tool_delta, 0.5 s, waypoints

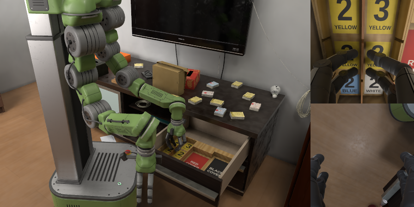R -31 726 733, 0 100 0, 8 0 100, 126, tips 18 -74 147, 18 74 147, -18 74 147, -18 -74 147. L 110 897 1184, 0 100 0, 80 0 -60, 14, tips 18 15 146, 18 -15 147, -18 -15 147, -18 15 146. Base. Camera 1271, 0 47 88, 100 0 0

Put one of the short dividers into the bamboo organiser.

R500500500500500500500 L501500460500500500501t500501500i500499500m500500500r500500500
